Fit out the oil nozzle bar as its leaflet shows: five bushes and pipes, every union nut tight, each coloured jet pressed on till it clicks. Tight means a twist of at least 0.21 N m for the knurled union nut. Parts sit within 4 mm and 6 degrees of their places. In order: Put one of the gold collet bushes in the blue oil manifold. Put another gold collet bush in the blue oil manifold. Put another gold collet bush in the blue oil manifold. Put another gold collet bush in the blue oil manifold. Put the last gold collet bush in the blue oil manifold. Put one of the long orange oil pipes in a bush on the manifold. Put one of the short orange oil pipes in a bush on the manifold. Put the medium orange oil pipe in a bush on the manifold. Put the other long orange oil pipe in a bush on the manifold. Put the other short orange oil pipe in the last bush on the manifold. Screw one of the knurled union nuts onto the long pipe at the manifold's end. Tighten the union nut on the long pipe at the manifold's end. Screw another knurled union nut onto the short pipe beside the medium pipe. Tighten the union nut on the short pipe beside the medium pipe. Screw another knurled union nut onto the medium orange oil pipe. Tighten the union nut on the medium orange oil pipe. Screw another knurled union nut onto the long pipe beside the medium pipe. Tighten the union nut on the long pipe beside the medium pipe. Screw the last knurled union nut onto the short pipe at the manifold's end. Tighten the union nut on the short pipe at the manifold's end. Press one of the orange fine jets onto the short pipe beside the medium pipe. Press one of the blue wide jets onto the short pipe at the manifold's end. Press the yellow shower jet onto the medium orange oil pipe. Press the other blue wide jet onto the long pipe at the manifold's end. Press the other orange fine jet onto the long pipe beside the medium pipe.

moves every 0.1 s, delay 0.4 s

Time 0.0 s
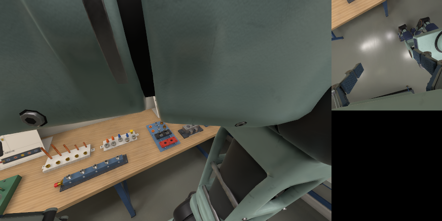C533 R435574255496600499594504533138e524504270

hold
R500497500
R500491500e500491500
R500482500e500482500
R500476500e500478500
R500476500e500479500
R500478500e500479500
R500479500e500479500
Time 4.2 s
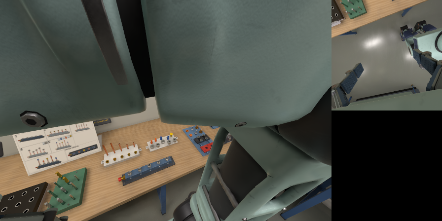C533 R435574255496600499594504533138e524504270

B503508502
B501505501
hold
hold
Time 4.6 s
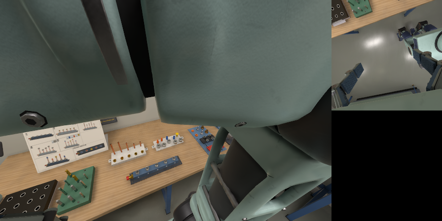C533 R435574255496600499594504533138e524504270

hold
hold
hold
hold
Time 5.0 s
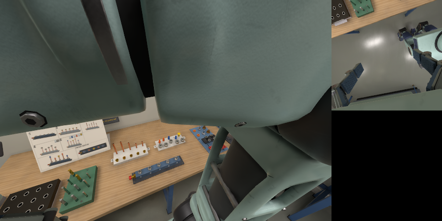C533 R435574255496600499594504533138e524504270

R498510511500500500460
R495520523500500500460
R493528533500499499460
R492532538500499500460
R492534540500500500460
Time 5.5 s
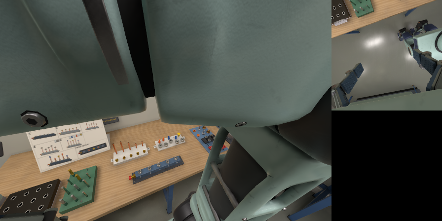C533 R435574256496600499594504533138e524504270

R493534540501500500460
R492534540501499500460
R492534541501499500463
R492534541
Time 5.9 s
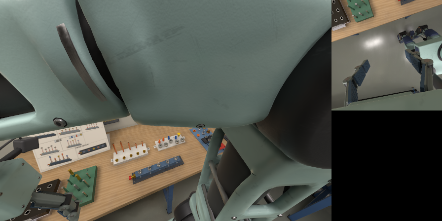C533 R432585268497600499594503534099e522504270

R492534540
R492534540501500500500
R492535541
R492535541501499500500
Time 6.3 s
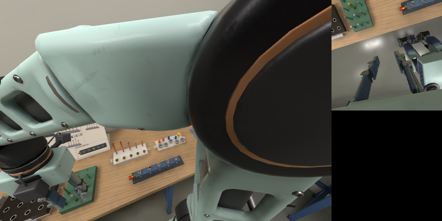C533 R429600286498600499594503535041e513504269

R492534540e461513506
R492534541
R491534541
R491533540501499500500
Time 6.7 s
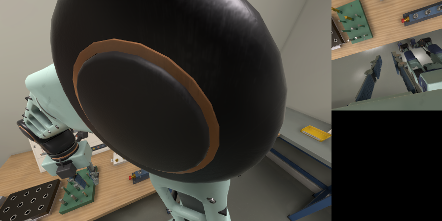C533 R425615304498600499594502535033e498507270

R492534540
R492534540
R492534540
R492534540
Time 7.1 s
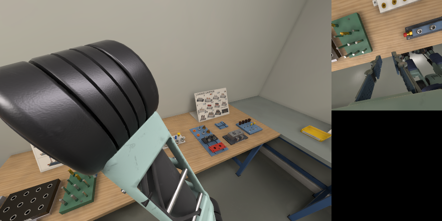C533 R422630321499600499593501536033e481513275

R491535540501499500500
R491534539
R491534537
R493529531
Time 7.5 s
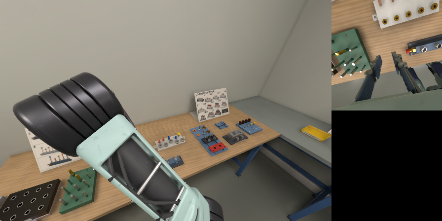C533 R419645339499600500593501536033e467524286

R494523522
R496512511
hold
hold
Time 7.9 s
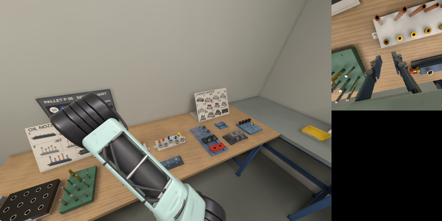C533 R415660356500600500593500537033e457538300

R500499500500500500500
hold
R500500500
hold
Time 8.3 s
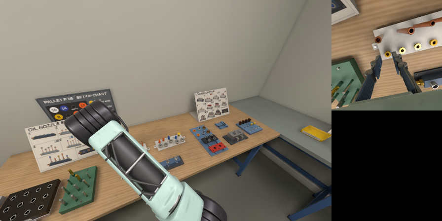C533 R414667362500600500593500537033e455544305

R501500501
R502501503
R501507503e496505501
R500513501
R500514500
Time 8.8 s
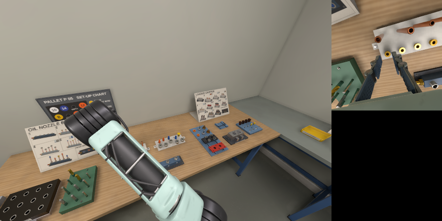C533 R414667362500600500593500537033e455544305

R500510500
R500505500
R500502500
hold
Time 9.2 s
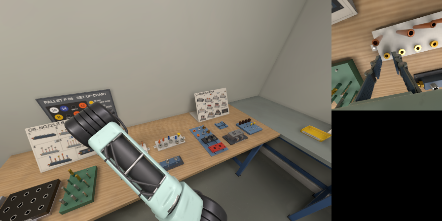C533 R414670363500600500593500537033e454546306

hold
R500500500500500500467
hold
hold
hold
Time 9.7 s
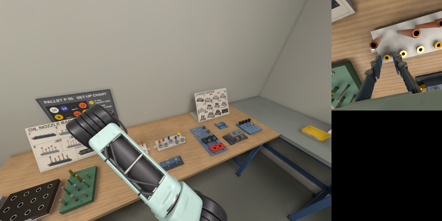C533 R414673363500600500593500537033e453548306

hold
hold
R500494500
R501483500
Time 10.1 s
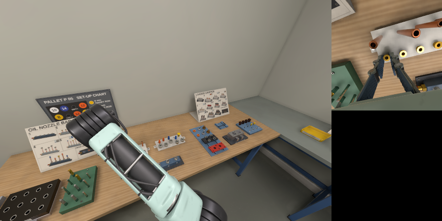C533 R414673363500600500593500537020e453548306

R511475496
R527474489
R538478483
R544484479
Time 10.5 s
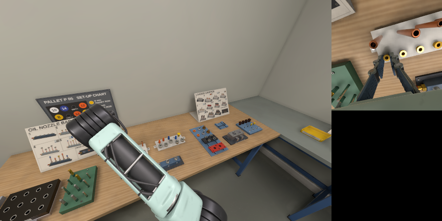C533 R414672363500600500593500537019e453547306

R548489478
R550492477
R548495477
R548498476
